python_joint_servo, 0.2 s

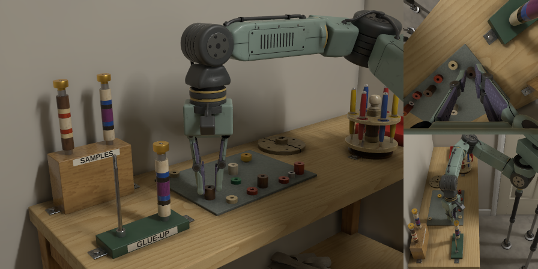R joints 58 107 -81 114 109 -91 122, 657 14 41, 0 0 -100, 91 42 0, 18. Torso joints 601. Camera 314 702 374, 44 -85 -30, -89 -45 -2
arm.servo_j([1.014, 1.873, -1.420, 1.993, 1.911, -1.581, 2.136])
arm.gripper.move(0.018)
torso.move(0.601)

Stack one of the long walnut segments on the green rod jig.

arm.servo_j([1.015, 1.880, -1.407, 1.986, 1.922, -1.591, 2.133])
arm.gripper.move(0.000)
